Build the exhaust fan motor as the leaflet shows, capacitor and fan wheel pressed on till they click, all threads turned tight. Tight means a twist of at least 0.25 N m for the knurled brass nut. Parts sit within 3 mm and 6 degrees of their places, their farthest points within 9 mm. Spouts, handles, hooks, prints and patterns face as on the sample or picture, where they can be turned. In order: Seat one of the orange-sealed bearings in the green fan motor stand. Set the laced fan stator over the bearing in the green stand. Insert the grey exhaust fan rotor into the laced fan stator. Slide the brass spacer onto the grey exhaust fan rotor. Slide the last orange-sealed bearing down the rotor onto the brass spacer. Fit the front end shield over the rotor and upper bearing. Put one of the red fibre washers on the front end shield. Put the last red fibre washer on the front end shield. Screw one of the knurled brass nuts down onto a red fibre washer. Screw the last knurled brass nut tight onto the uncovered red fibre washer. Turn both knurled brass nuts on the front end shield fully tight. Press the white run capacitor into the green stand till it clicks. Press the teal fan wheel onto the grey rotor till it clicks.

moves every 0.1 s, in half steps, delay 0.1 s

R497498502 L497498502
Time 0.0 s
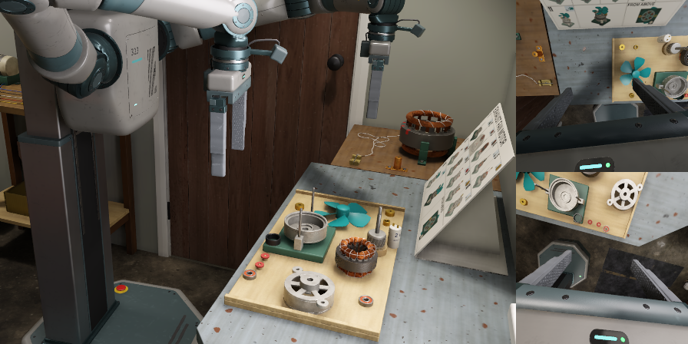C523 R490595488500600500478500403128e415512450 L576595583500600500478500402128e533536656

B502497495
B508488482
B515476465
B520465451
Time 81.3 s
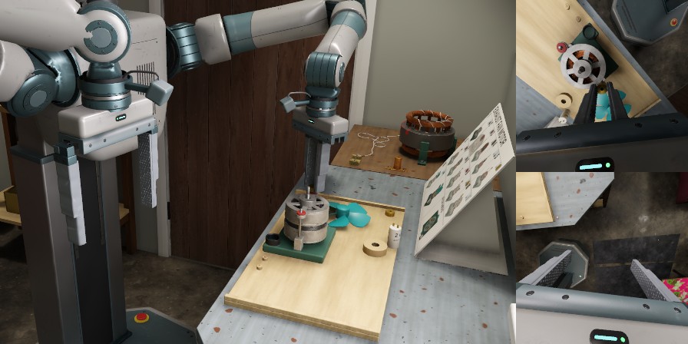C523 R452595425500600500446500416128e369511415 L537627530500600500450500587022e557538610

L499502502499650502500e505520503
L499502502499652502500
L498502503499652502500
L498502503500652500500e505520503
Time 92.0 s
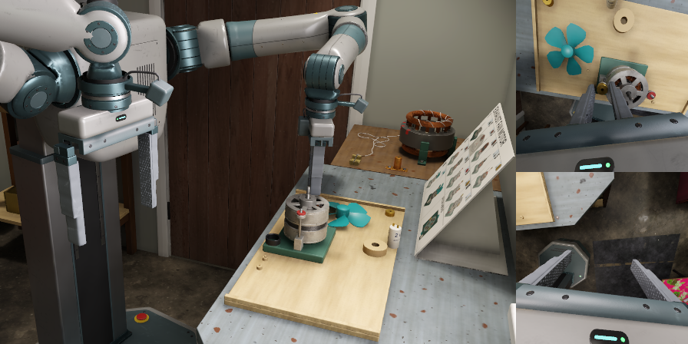C523 R452595425500600500446500416128e368512415 L537628530500600501510501400031e559549611

L499498502500350500500e498486496
L499500502500350500500
L499498502500350500500
L499498502500350500500
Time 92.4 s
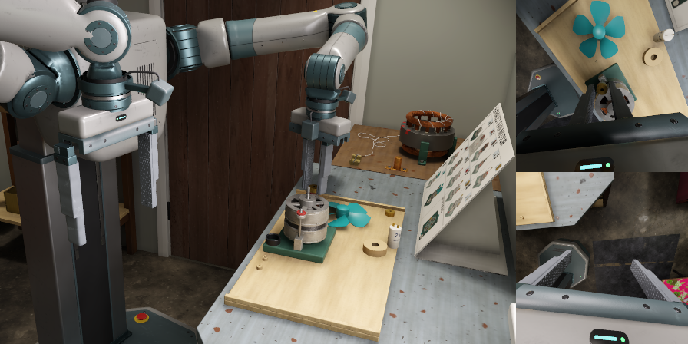C523 R452595425500600500446500416128e368512415 L537628530500600501580501440031e559547611

L499498502500350500500e498486499
L499498502500348500500
L499498502501348498500
L498500503501350498500
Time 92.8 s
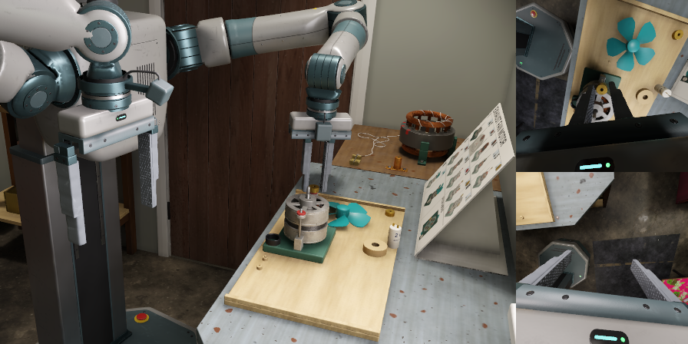C523 R452595425500600500446500416128e368512415 L537628530499600500598501519031e558545611

L498500503501350498500e498488496
L499498502498350499500
L499498502498350499500e495480497
L499498502500348500500
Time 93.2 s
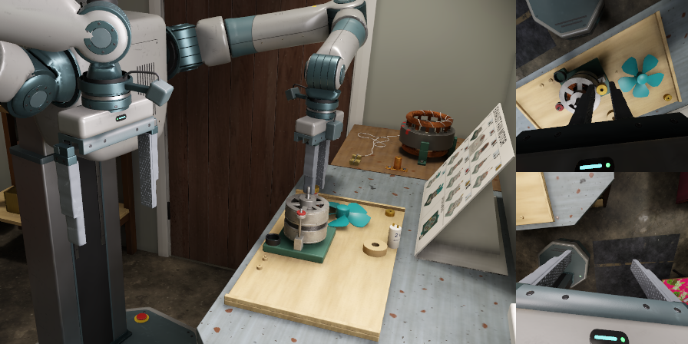C523 R452595425500600500446500416128e368512415 L537628530499600500552500585031e558543611

L499498502500348500500
L499498502500348500500
L499498502500350500500e496482495
L499500502500366500500
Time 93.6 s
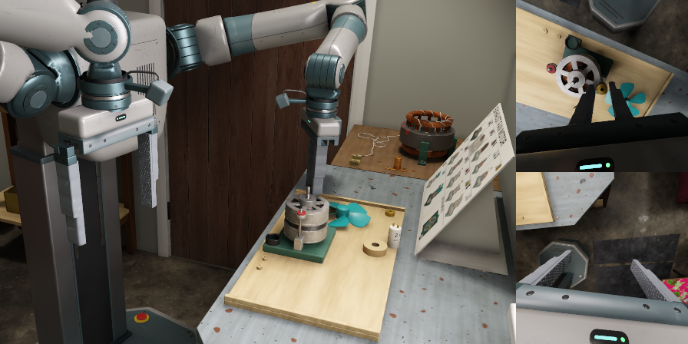C523 R452595425500600500446500416128e368512415 L537628530500600499471500596031e557540611

L499498502500442500500
L499498502500530500469
L501498503500600500500
L501498503500632500500e504516500
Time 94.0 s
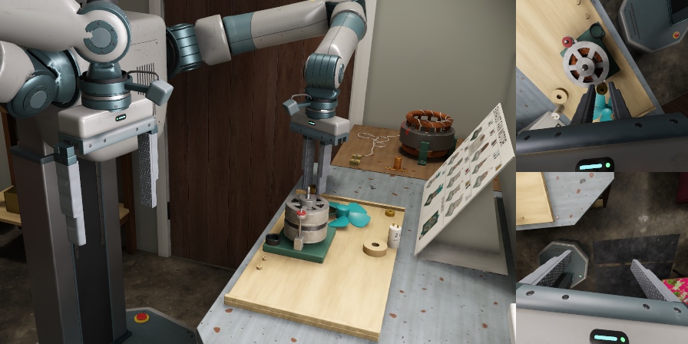C523 R452595425500600500446500416128e368512415 L537628530500600499434500575022e557539610

L501500503500646500500
L501500503500648500500
L501500503500650500500e503514499
L501500503500650500500
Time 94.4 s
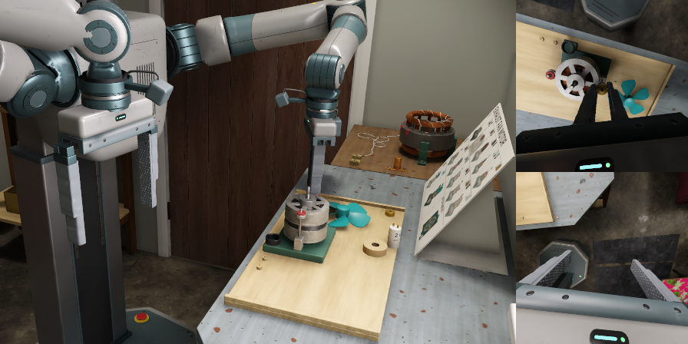C523 R451595425500600500446500416128e368511415 L536628530499600500504500600021e558541610

L501500503500652500500
L501500503500652500500e503512499
L499500502500652500500
L499500502500650500500
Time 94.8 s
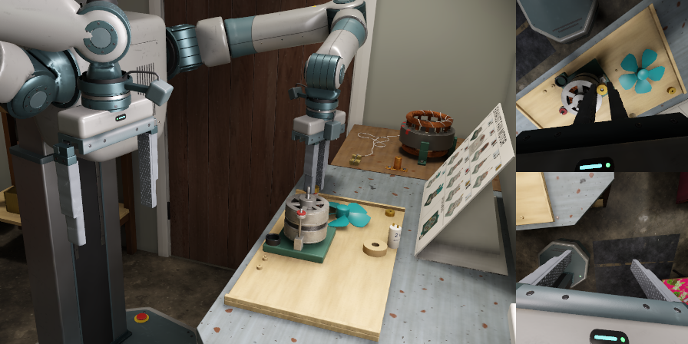C523 R452595425500600500446500416128e368512415 L537628530500600500576500564022e558544611

L499500502500650500500
L499500502500650500500e503512499
L499500502500652500500
L499500502500652500500
